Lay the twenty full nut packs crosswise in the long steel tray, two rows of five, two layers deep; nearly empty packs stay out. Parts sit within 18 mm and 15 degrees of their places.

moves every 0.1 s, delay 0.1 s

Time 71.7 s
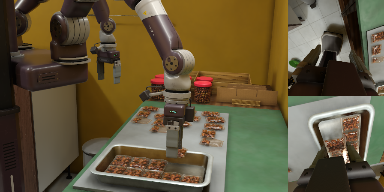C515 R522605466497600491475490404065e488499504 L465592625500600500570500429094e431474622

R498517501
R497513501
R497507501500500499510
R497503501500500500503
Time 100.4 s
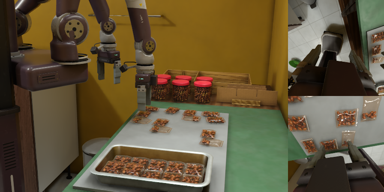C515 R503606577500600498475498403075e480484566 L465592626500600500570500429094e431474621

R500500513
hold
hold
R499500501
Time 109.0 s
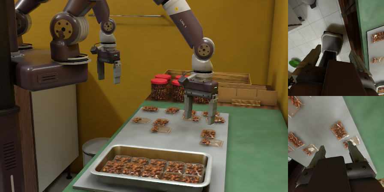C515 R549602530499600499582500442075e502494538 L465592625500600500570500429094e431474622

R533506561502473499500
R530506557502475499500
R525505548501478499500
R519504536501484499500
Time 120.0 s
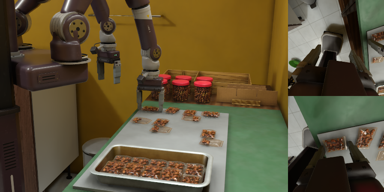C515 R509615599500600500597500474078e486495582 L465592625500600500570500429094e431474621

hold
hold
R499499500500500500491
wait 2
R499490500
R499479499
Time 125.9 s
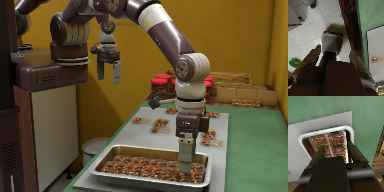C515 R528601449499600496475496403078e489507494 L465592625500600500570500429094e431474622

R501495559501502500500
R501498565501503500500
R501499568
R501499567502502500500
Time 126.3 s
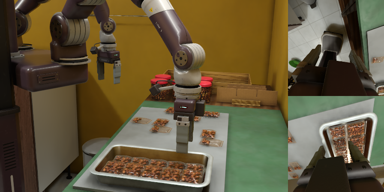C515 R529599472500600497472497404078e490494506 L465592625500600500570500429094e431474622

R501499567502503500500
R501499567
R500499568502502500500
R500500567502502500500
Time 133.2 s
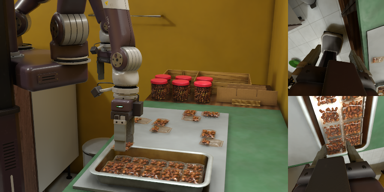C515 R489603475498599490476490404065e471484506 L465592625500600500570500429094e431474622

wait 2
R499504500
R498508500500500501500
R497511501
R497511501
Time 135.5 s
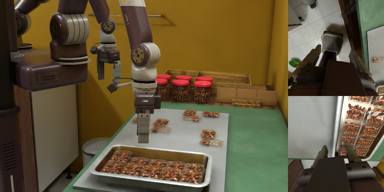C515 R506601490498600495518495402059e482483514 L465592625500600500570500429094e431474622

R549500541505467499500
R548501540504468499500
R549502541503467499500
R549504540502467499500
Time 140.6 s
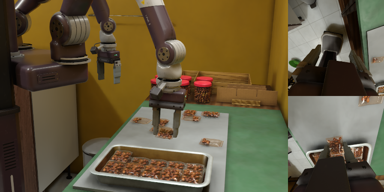C515 R515600487496600502597505475046e487486512 L465592625500600500570500429094e431474622

R461506463500500506500
R471504473500500506500
R482502483
R491501492
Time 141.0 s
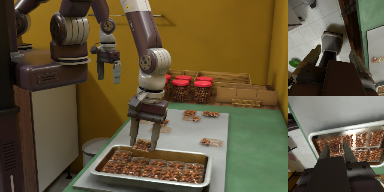C515 R500602473487599504596513475046e481489502 L465592625500600500570500429094e431474622

R497500497
hold
R499499500
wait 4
R500499501
hold
hold
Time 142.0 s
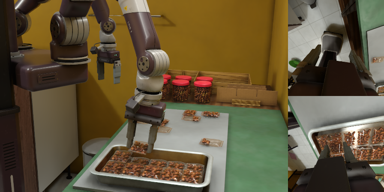C515 R499603472487599503596514475046e481490500 L465592625500600500570500429094e431474622

hold
R499504500
R499508500
R498511500
R497511501
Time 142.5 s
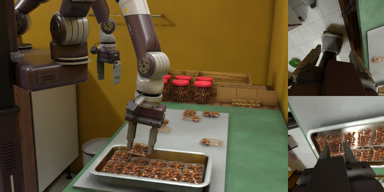C515 R499605472487599504596514475046e482492499 L465592625500600500570500429094e431474622

R497508501
R497505501500500500510
R498502500500500500505
hold
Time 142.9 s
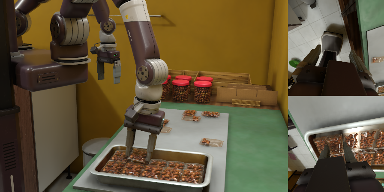C515 R498609472486599504596514476056e482494498 L465592625500600500570500429094e431474622

hold
hold
hold
R499489501
R499480501
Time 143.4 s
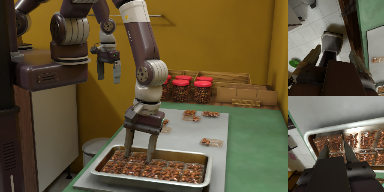C515 R498609472486599504596514476051e482493499 L465592625500600500570500429094e431474622

R500481505500500500503
R502488512500500499500
R506493528499501497500
R510495544499502496500
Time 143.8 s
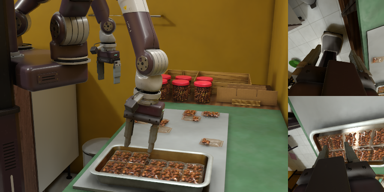C515 R499602475488599503596512475054e481487504 L465592625500600500570500429094e431474622

R512497556499502495500
R513498562499502494500
R513499562499503494500
R513500562499503495500
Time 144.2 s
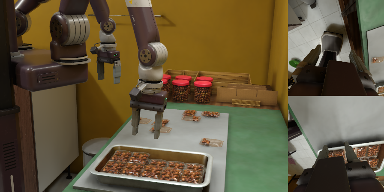C515 R505601499495600500596504472054e483481518 L465592625500600500570500429094e431474622

R513501563500503497500
R512502564501503498500
R512504563
R512506563501502499500
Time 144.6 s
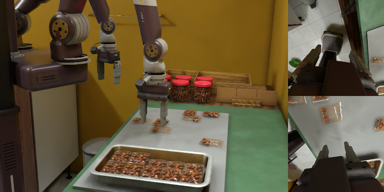C515 R511602525499600499595500468054e488480535 L465592625500600500570500429094e431474622

R512506561501503500500
R510506558501503500500
R508505548
R506504537502501499500
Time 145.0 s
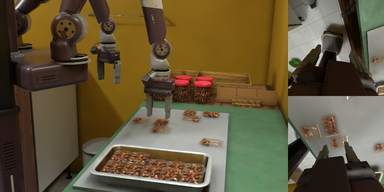C515 R515605547499600498594500465054e492482548 L465592625500600500570500429094e431474622

R504502522
R501500511
hold
R499499501
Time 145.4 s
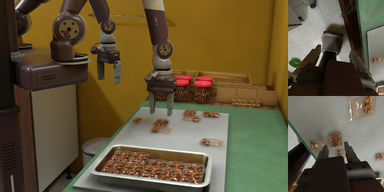C515 R518606558500600499593500464054e493484555 L465592625500600500570500429094e431474621

hold
hold
hold
R499511500
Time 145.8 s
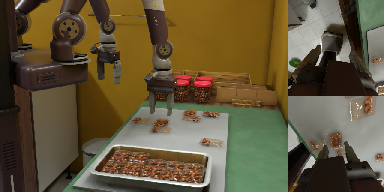C515 R518606558500600500593500464054e493484555 L465592625500600500570500429094e431474622

R499521500
R499522501
R499515500
R498507500
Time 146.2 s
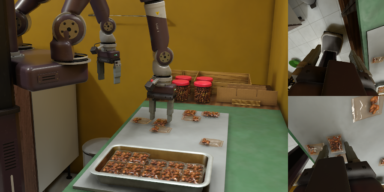C515 R518613558500600500593500464054e497490555 L465592625500600500570500429094e431474622

R498501500
hold
R499499500500501500484
hold
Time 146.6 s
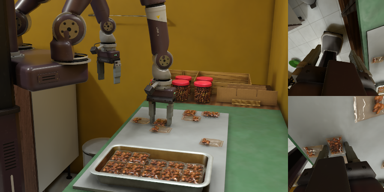C515 R518615558500600500593500464054e498491555 L465592625500600500570500429094e431474622

hold
hold
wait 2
R499489500
R499479499
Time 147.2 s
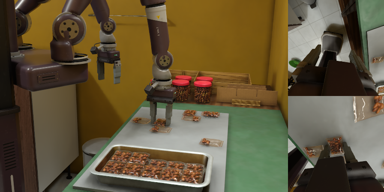C515 R518615558500600500593500463046e498492555 L465592625500600500570500429094e431474622

R499471495500499500500
R498469488
R498470472500499500500
R496475455
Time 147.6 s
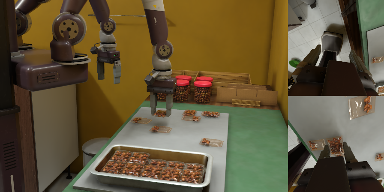C515 R518603555500600500593500464046e491480550 L465592625500600500570500429094e431474621

R496485442500498501500
R495495437499497501500
R495500435
R494500433498498500500
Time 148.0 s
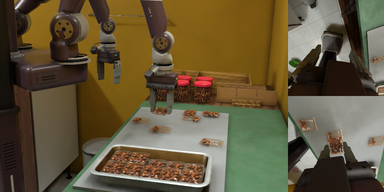C515 R516598534500600502594501467046e488478538 L465592625500600500570500429094e431474622

R494500434499497501500
R493502434499497502500
R493505435500498504500
R494506434500498505500
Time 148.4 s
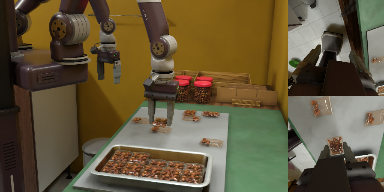C515 R514599506498600502596502471046e486481522 L465592625500600500570500429094e431474622

R494506436500498506500
R493506440500498506500
R494506452500498505500
R495504464500498503500
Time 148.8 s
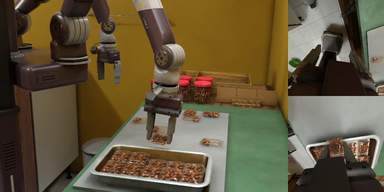C515 R512602477489599504596511474046e487492503 L465592625500600500570500429094e431474622

R497502478499499502500
R498501489
R499500496
hold
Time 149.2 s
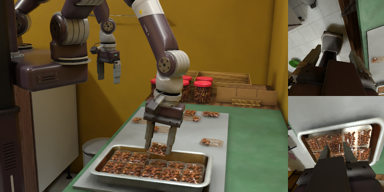C515 R511603469486599504596514475046e487494500 L465592625500600500570500429094e431474622

R499499500
hold
hold
R500504500
R500508500
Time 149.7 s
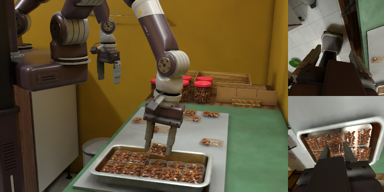C515 R511603468486599503596514475046e487495499 L465592625500600500570500429094e431474622

R499511500
R498510501
R496508501
R497505501500499500510
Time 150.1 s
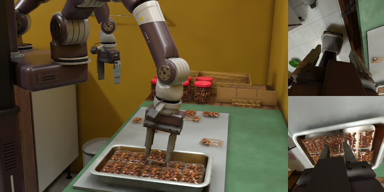C515 R511608468486599503596514475046e488498499 L465592625500600500570500429094e431474622

R498502501500499500505
R499500500
R499499500
hold
hold
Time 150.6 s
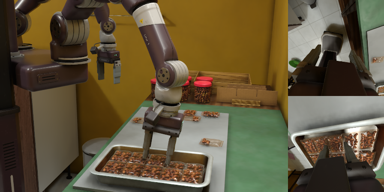C515 R510609468486599503596514476051e488499498 L465592625500600500570500429094e431474622

R499489500
R499480501500501500508
R501479505500501499500
R503484513
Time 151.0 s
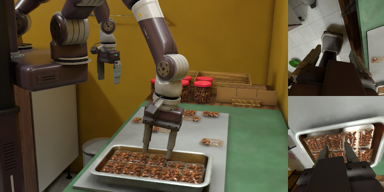C515 R511604469486599503596514475059e487496499 L465592625500600500570500429094e431474622

R508489530500500498500
R514494546499500497500
R518497558499501496500
R519498564500501496500
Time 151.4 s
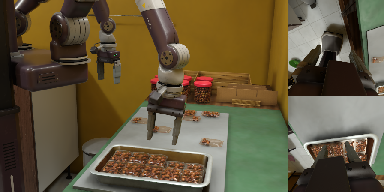C515 R516600486491600502596509475059e489488511 L465592625500600500570500429094e431474622

R520499566500501496500
R520499566500501496500
R520500566500501496500
R520500566500501496500
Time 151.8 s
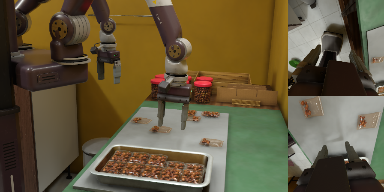C515 R524600511496600500596504474059e492485523 L465592625500600500570500429094e431474622

R519501566500501496500
R519502567
R519504566
R519505567501501499500
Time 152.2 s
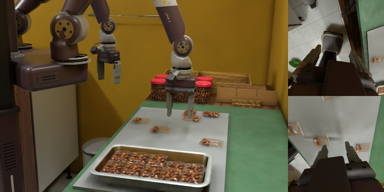C515 R534601542499600499596500473059e498485545 L465592625500600500570500429094e431474622

R519505567
R519505567
R518506565501501500500
R517506561
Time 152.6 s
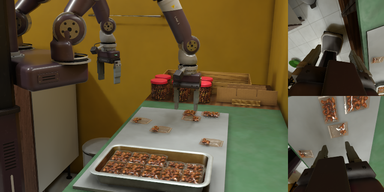C515 R543604570500600499596500471059e502491562 L465592625500600500570500429094e431474621

R514505550
R510503538
R506501522
R503500511
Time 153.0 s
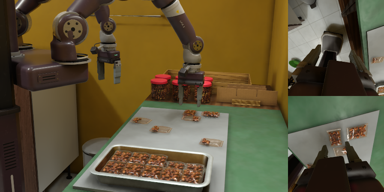C515 R548606587499600499596500471059e504497571 L465592625500600500570500429094e431474621

R500500504501501499500
hold
hold
hold
hold
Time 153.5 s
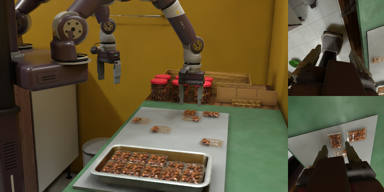C515 R548606588500600500595500470059e504498571 L465592625500600500570500429094e431474621

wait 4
R498510500
R498520500
R498521500500501500500
R499515500
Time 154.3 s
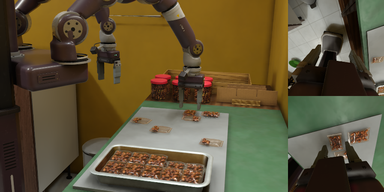C515 R548610588500600500595500470059e505501572 L465592625500600500570500429094e431474621

R499508500
hold
hold
R498498500500500500479
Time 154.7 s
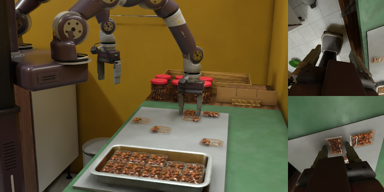C515 R548615588500600500595500469059e506504572 L465592625500600500570500429094e431474621

hold
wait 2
R499499500500500500491
hold
hold
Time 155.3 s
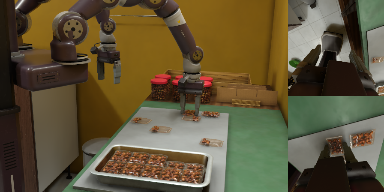C515 R548615588499600500595501469046e506504572 L465592625500600500570500429094e431474621

R499489500
R499478499
R498471495
R496469488500499500500
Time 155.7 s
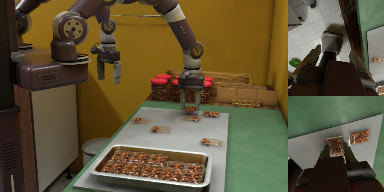C515 R548608587500600500595500469046e504498571 L465592625500600500570500429094e431474621

R494469470
R491473452
R488483440
R486492434500499501500
